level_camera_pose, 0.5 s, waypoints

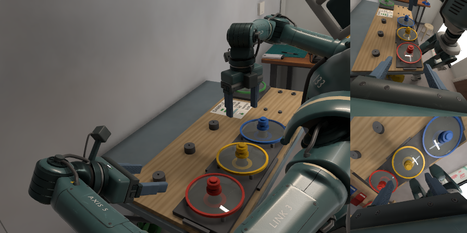R 149 395 734, 0 100 0, 87 1 49, 79. L -106 402 474, 62 54 56, 67 0 -74, 80. Base. Camera 1478, -6 48 88, 99 12 0
R537599433500600500587501549079 L474601369562554556567500426080 B500500500

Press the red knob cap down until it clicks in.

R552595454500600500588500548079
